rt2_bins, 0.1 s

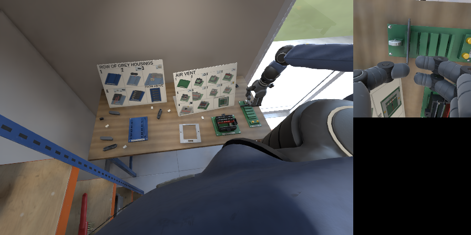R 435 -760 944, 7 -1 -100, -93 35 -7, 7, tips 0 -16 159, 15 14 161, -15 14 161. Camera 114 -44 1720, 47 -24 -85, -47 -88 -1

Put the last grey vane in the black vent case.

0 128 122 121 128 128 128 243 128 128 128 128 128 128 128 128 128
